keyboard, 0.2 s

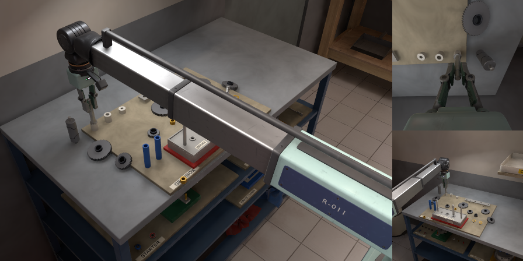R -316 718 927, 0 100 0, -66 0 -75, 14. Base. Camera 826, 1 66 75, 100 -1 0

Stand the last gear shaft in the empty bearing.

> r5 x7
